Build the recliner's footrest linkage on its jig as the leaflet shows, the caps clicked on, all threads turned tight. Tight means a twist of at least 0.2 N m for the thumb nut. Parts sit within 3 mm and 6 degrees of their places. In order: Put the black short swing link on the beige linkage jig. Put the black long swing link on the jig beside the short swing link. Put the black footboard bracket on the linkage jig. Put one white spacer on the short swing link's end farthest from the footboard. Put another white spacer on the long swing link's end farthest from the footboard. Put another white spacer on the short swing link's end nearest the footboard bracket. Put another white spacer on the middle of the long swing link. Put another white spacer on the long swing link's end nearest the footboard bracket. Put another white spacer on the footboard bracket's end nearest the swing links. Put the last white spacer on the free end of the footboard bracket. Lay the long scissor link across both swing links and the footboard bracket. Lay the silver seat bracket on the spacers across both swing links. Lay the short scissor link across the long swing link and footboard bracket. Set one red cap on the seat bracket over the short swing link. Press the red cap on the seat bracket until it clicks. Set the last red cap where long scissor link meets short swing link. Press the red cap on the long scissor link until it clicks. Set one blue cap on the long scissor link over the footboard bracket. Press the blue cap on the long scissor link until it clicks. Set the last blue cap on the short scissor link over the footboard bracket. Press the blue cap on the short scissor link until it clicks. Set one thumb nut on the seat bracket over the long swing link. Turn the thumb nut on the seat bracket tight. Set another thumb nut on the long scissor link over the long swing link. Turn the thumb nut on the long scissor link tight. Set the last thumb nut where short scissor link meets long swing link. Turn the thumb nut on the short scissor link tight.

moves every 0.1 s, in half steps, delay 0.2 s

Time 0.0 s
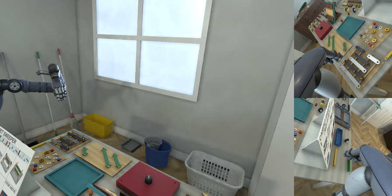C518 R272601460500600500562500422096t515488623i521606624m504606625r487607622l472604602e187571442 L340605554500600500438500578096t515512623i521394624m504394625r487393622l472396602e309609630

hold
R500496500 L500496500
R500488500e500488500 L500488500e500488500
R500476500e500474500 L498474500e500476500
R498464500e500464500 L498464500e500464500
R498454500e500458500 L498456500e500456500
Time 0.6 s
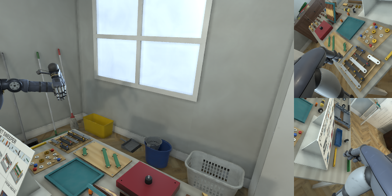C518 R273599460500600500562500422096t515488623i521606624m504606625r487607622l472604602e187568442 L340602554500600500438500578096t515512623i521394624m504394625r487393622l472396602e310606630

R498446500e500452502 L500446500e500446502
R500452500e500454502 L500450500e500450500
R500458500e500460500 L500458500e500460500
R500460500e500460500 L500462500e500462500
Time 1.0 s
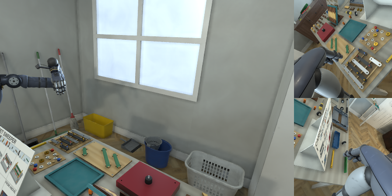C518 R272588460500600500562500422096t515488623i521606624m504606625r487607622l472604602e187558442 L340591554500600500438500578096t515512623i521394624m504394625r487393622l472396602e310595631

R500460500e500460500 L500460500e500460500
R500462500e500462500 L500462500e500462500
R498464500e500464500 L500464500e500464500
R500464500e500464500 L500462500e500462500
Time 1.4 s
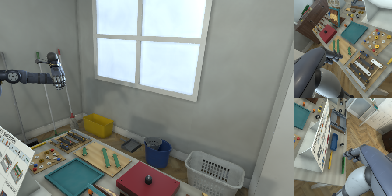C518 R272578460500600500562500422096t515488623i521606624m504606625r487607622l472604602e187550442 L340582554500600500438500578096t515512623i521394624m504394625r487393622l472396602e310587631

R500464500e500462500 L500462500e500464500
R500462500e500462500 L498462500e500464500
R498462500e500464500 L498464500e500464500
R498464500e500464500 L500464500e500464500
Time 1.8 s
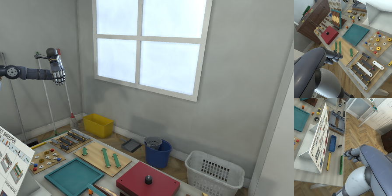C518 R272571460500600500562500422096t515488623i521606624m504606625r487607622l472604602e187541442 L340574554500600500438500578096t515512623i521394624m504394625r487393622l472396602e310579631

R500466500e500464498 L500464500e500466500
R500462500e500460500 L500460500e500462500
R500462500e500462500 L500464500e500464500
R500470500e500468498 L500472500e498472500
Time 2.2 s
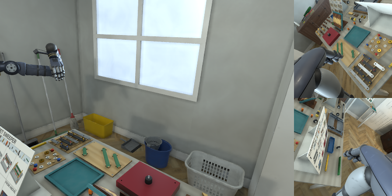C518 R272563460500600500562500422096t515488623i521606624m504606625r487607622l472604602e187533442 L340566554500600500438500578096t515512623i521394624m504394625r487393622l472396602e310570631

R500482500e500478498 L498482500e498484498
hold
hold
hold
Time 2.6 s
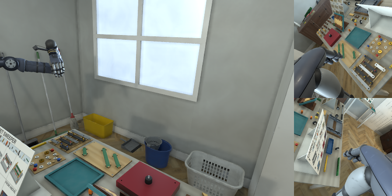C518 R272559460500600500562500422096t515488623i521606624m504606625r487607622l472604602e187528442 L340562554500600500438500578096t515512623i521394624m504394625r487393622l472396602e309567630

L500498500
R498498500
B500500501
B500500505
B500500512
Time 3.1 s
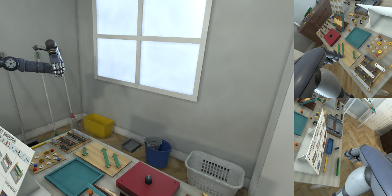C518 R272559460500600500562500422096t515488623i521606624m504606625r487607622l472604602e187528442 L340562554500600500438500578096t515512623i521394624m504394625r487393622l472396602e309567630

B500500520
B500500528
R502500504 L500500504 B500500534
B500500540
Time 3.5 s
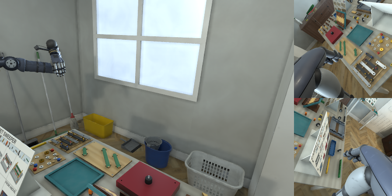C518 R278559465500600500567500425096t515488623i521606624m504606625r487607622l472604602e194528442 L340562562500600500433500575096t515512623i521394624m504394625r487393622l472396602e306567637

L500500502 B500500546
B500500552
L500498502 B500500558
R500498502 B500500563
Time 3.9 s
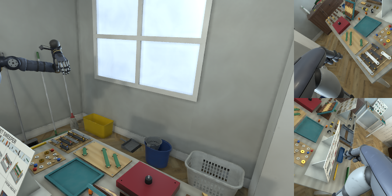C518 R291559478500600500576500435096t515488623i521606624m504606625r487607622l472604602e210528444 L339562583500600500424500565096t515512623i521394624m504394625r487393622l472396602e294567653

B500500568
R500498502 B500500571
L498500502 B500500575
B500500578
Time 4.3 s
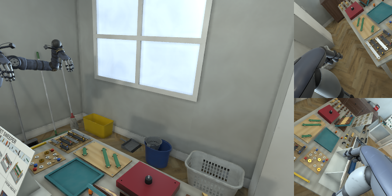C518 R306559501500600500588500452096t515488623i521606624m504606625r487607622l472604602e234528452 L331562614500600500412500548096t515512623i521394624m504394625r487393622l472396602e274567672

B500500580
B500500581
B500500583
B500500584
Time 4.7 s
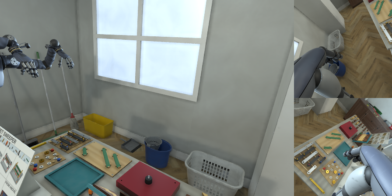C518 R317559532500600500597500475096t515488623i521606624m504606625r487607622l472604602e259528466 L315562647500600500403500525096t515512623i521394624m504394625r487393622l472396602e245567690

B499500587
R498500502 B499499586
B499499582
B500499579
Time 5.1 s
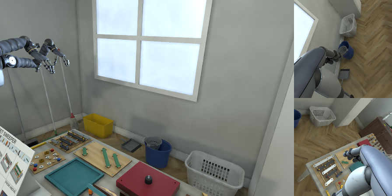C518 R320559571500600500600500503096t515488623i521606624m504606625r487607622l472604602e282528488 L285562680500600500400500496096t515512623i521394624m504394625r487393622l472396602e210567700

B502500575
B501500573
B501499570
B500499566
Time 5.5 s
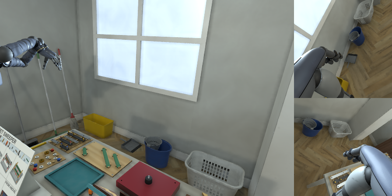C518 R316559597500600500597500523096t515488623i521606624m504606625r487607622l472604602e296528512 L260562697500600500403500477096t515512623i521394624m504394625r487393622l472396602e178567702

B500499561
L498498498 B500499555
R502500496 B500499549
B500499543
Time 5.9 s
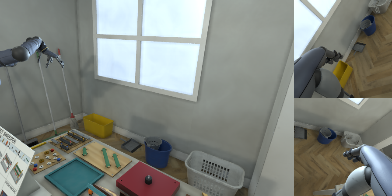C518 R307558621500600500591500541096t515488623i521606624m504606625r487607622l472604602e304528533 L233562709500600500409500459096t515512623i521394624m504394625r487393622l472396602e152567698

B500499536
R500498498 L502500498 B500499530
B500499523
B500499516
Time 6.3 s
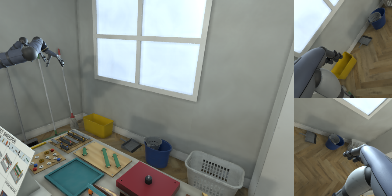C518 R299559635500600500585500552096t515488623i521606624m504606625r487607622l472604602e307528547 L215562713500600500415500448096t515512623i521394624m504394625r487393622l472396602e136567693

R502500496 L504498498 B500499508
hold
hold
hold
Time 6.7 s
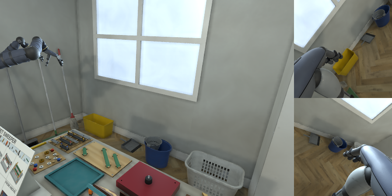C518 R298558637500600500584500554096t515488623i521606624m504606625r487607622l472604602e307528550 L212562713500600500416500446096t515512623i521394624m504394625r487393622l472396602e132566691

R500500500
hold
hold
hold
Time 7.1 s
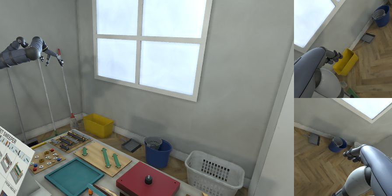C518 R298559637500600500584500554096t515488623i521606624m504606625r487607622l472604602e307528550 L212562713500600500416500446096t515512623i521394624m504394625r487393622l472396602e132566691

B500500500
B503500500
B510500501
B517500502
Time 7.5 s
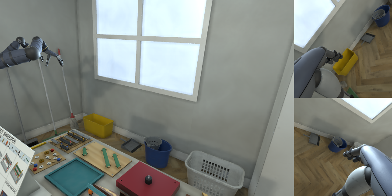C518 R298558636500600500584500554096t515488623i521606624m504606625r487607622l472604602e307528550 L212562713500600500416500446096t515512623i521394624m504394625r487393622l472396602e133566691

B524500506
B532500508
B539501509
B545501509
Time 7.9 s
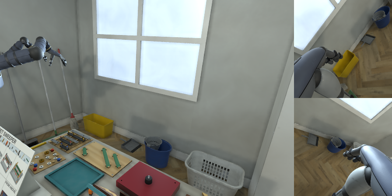C518 R309558642500600500584500553096t515488623i521606624m504606625r487607622l472604602e316528554 L223562720500600500416500446096t515512623i521394624m504394625r487393622l472396602e142566697

B550501507
B555501507
B559502508
B563502507
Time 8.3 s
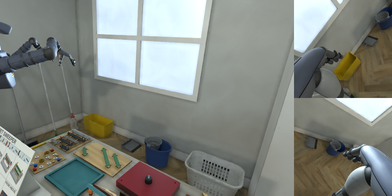C518 R327558656500600500584500555096t515488623i521606624m504606625r487607622l472604602e334528568 L241562732500600500416500445096t515512623i521394624m504394625r487393622l472396602e159566708

B567502503
B570501502
B571501503
B571501503
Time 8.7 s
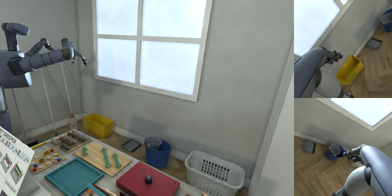C518 R351558675500600500583500556096t515488623i521606624m504606625r487607622l472604602e359528586 L263562749500600500417500444096t515512623i521394624m504394625r487393622l472396602e181566723

B571501503
B570501503
B569501502
B566501502
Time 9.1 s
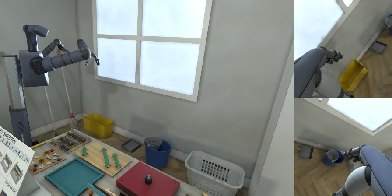C518 R376559694500600500582500557096t515488623i521606624m504606625r487607622l472604602e385528605 L287562767500600500418500443096t515512623i521394624m504394625r487393622l472396602e205566740

B563501501
B559501501
B555501500
B550501500
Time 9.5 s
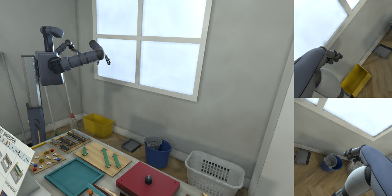C518 R398559710500600500582500558096t515488623i521606624m504606625r487607622l472604602e408528622 L308562783500600500418500442096t515512623i521394624m504394625r487393622l472396602e227566756

B544501500
B537501500
B530501500
B524501499
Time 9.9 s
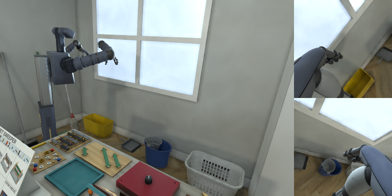C518 R411559721500600500581500558096t515488623i521606624m504606625r487607622l472604602e424528634 L321562793500600500419500442096t515512623i521394624m504394625r487393622l472396602e242566767

B517501499
B509501499
B503501498
B504500494
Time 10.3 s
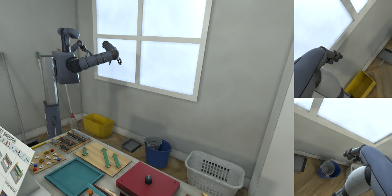C518 R418559725500600500582500558096t515488623i521606624m504606625r487607622l472604602e430528638 L328562798500600500418500442096t515512623i521394624m504394625r487393622l472396602e249566771

B508500488
B513500479
B518500469
L510502502 B523500460
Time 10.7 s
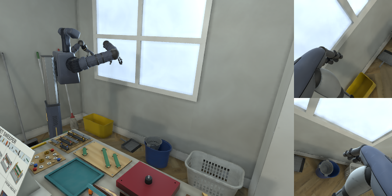C518 R423558722500600500584500554096t515488623i521606624m504606625r487607622l472604602e433528636 L337562799500600500416500446096t515512623i521394624m504394625r487393622l472396602e256566775

R506502498 B528499452
B532499443
R504500496 B535498437
L506500498 B538498431
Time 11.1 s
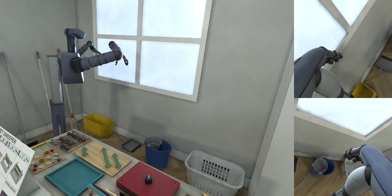C518 R441558714500600500590500544096t515488623i521606624m504606625r487607622l472604602e440528627 L364562800500600500410500456096t515512623i521394624m504394625r487393622l472396602e283566787

B541497427
B544496423
R502500496 B547496420
B548496419
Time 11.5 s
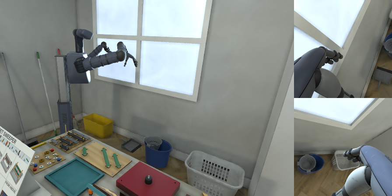C518 R468559694500600500597500524096t515488623i521606624m504606625r487607622l472604602e449528609 L411562795500600500403500476096t515512623i521394624m504394625r487393622l472396602e329566799

B549495417
B550495416
B551495418
B550495419
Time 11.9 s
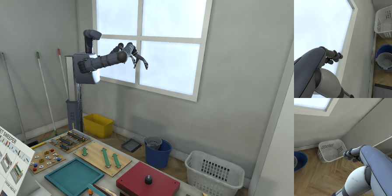C518 R497559659500600500600500496096t515488623i521606624m504606625r487607622l472604602e454528585 L470562772500600500400500504096t515512623i521394624m504394625r487393622l472396602e385566800

B549495420
B548496424
B546496427
B544496429
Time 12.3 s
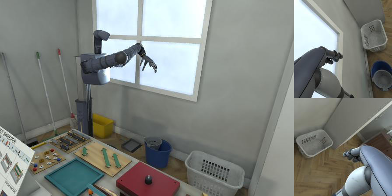C518 R513559623500600500596500472096t515488623i521606624m504606625r487607622l472604602e454528562 L515562739500600500404500528096t515512623i521394624m504394625r487393622l472396602e440566787

B542496433
B539497440
B535497445
B531497450
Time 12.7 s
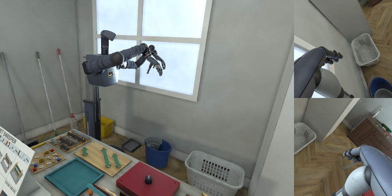C518 R520559591500600500588500453096t515488623i521606624m504606625r487607622l472604602e449528543 L546562703500600500412500547096t515512623i521394624m504394625r487393622l472396602e483566765

R496498504 L494498504 B527498457
B523498466
B519498471
R498498504 B514498478
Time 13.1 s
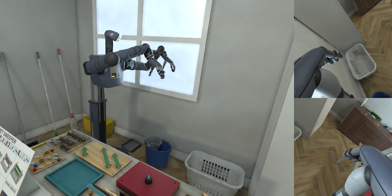C518 R521559572500600500582500443096t515488623i521606624m504606625r487607622l472604602e444528531 L559562680500600500418500557096t515512623i521394624m504394625r487393622l472396602e508566746

L498498504 B509499487
B504499494
B504499497
R498498506 B512499498
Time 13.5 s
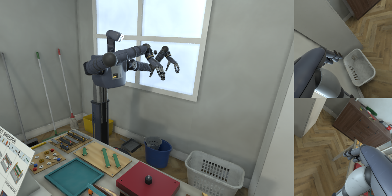C518 R521559564500600500579500439096t515488623i521606624m504606625r487607622l472604602e442528527 L564562671500600500421500561096t515512623i521394624m504394625r487393622l472396602e516566739

B523499499
L508504490 B534499504
B544499508
B552500509
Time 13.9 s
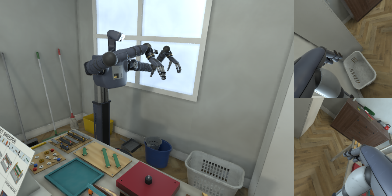C518 R528558556500600500578500437096t515488623i521606624m504606625r487607622l472604602e447528520 L573562662500600500422500562096t515512623i521394624m504394625r487393622l472396602e525566731

B558500510
B562501509
B565501508
B566501507
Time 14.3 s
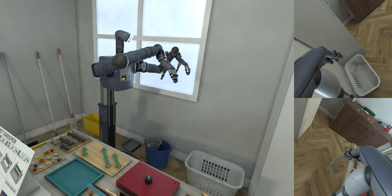C518 R546558542500600500578500438096t515488623i521606624m504606625r487607622l472604602e467528505 L591562648500600500422500562096t515512623i521394624m504394625r487393622l472396602e544566716

B565502506
B561502506
B556502503
B549502501
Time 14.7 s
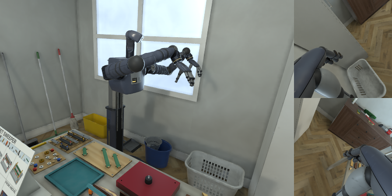C518 R570559525500600500579500439096t515488623i521606624m504606625r487607622l472604602e491528488 L614562632500600500421500561096t515512623i521394624m504394625r487393622l472396602e566566700

B540502501
B530501499
B519501497
B508501498
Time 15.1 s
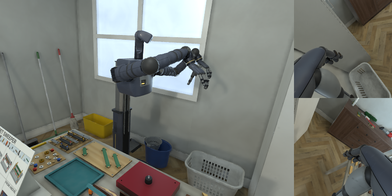C518 R586559514500600500579501439096t515488623i521606624m504606625r487607622l472604602e506528477 L629562621500600500421500561096t515512623i521394624m504394625r487393622l472396602e579566689

B502501495
B501501488
B501501479
R502502494 B502501470
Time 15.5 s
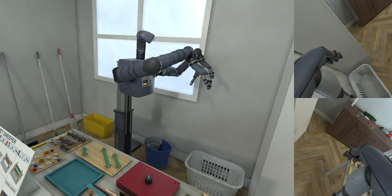C518 R585558513500600500578500438096t515488623i521606624m504606625r487607622l472604602e506528475 L629562619500600500422500562096t515512623i521394624m504394625r487393622l472396602e583566686

R502502492 L502500492 B503501463
R498500494 B504501456
L498498498 B504501449
B505501442
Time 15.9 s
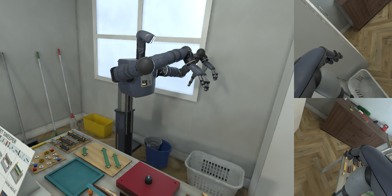C518 R575559498500600500570500429096t515488623i521606624m504606625r487607622l472604602e494528472 L633562598500600500430500571096t515512623i521394624m504394625r487393622l472396602e593566674

B505501436
B506501431
B507501427
R498500498 L498500498 B507501422
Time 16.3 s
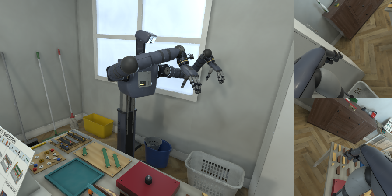C518 R559558482500600500557500418096t515488623i521606624m504606625r487607622l472604602e472528470 L633562571500600500443500582096t515512623i521394624m504394625r487393622l472396602e608566650

B507501419
B507501417
B507501416
B508501415
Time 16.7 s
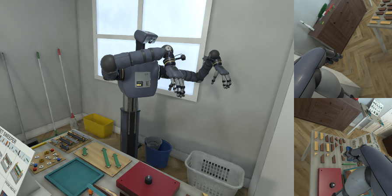C518 R529559462500600500533500406096t515488623i521606624m504606625r487607622l472604602e446528473 L624562528500600500467500594096t515512623i521394624m504394625r487393622l472396602e620566616

B508501416
R498500500 B508501417
B507501420
B507501423
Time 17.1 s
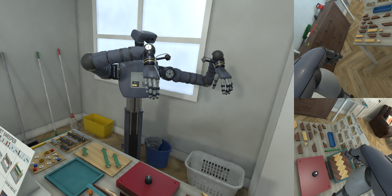C518 R498559452500600500509500400096t515488623i521606624m504606625r487607622l472604602e419528482 L606562493500600500491500600096t515512623i521394624m504394625r487393622l472396602e623566579

B507501428
B507501433
B506501439
R502500500 B505501446
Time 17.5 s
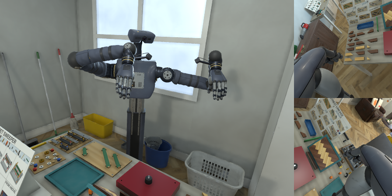C518 R473559450500600500491500400096t515488623i521606624m504606625r487607622l472604602e399528496 L587562470500600500509500600096t515512623i521394624m504394625r487393622l472396602e619566547

R502500502 B505501454
L502498504 B504501462
B503501469
R502498500 L502500502 B503501479
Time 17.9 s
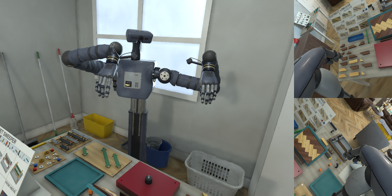C518 R454559451500600500477500403096t515488623i521606624m504606625r487607622l472604602e388528507 L570562455500600500523500597096t515512623i521394624m504394625r487393622l472396602e612566526

R504498500 L502500502 B502502488
L504500502
hold
hold
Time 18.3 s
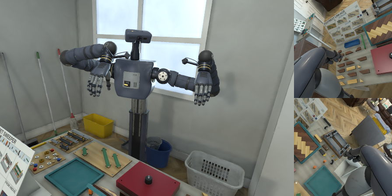C518 R448559452500600500472500404096t515488623i521606624m504606625r487607622l472604602e384528511 L564562450500600500528500596096t515512623i521394624m504394625r487393622l472396602e609566520

hold
hold
hold
B500500500
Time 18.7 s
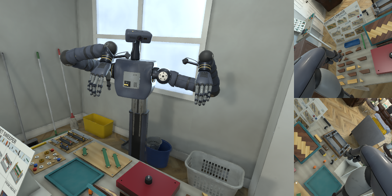C518 R449558452500600500472500404096t515488623i521606624m504606625r487607622l472604602e385528511 L564562451500600500527500596096t515512623i521394624m504394625r487393622l472396602e609566520

Rr500497501
Ri501500500m501500500r500476499l501488505
Ri502500500m502500500r501442481l504457504
Ri502500500r502441455l507438480
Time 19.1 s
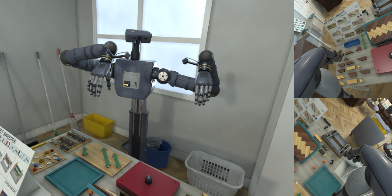C518 R449558452500600500473500404096t515488623i521606624m504606625r487599623l472601604e385528511 L564562451500600500527500596096t515512623i521394624m504394625r487393622l472396602e609566520

Rr503464450l505451456
Rr501490469l503479458
Rr501499490l500499477
Rr500500498l501501495
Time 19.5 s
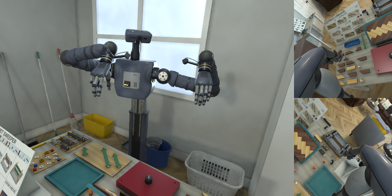C518 R449559452500600500472500404096t515488623i523606624m506606625r490540571l478538565e385528511 L564562451500600500527500596096t515512623i521394624m504394625r487393622l472396602e609566520

R498504502t500505501i500491501m500494500r500501495l501501497
R492514506t500512501i500485501m500488500
R482530514500502500500t500512501i501486500m500488500
R472550524t500513500i501489500m500488500l500500499
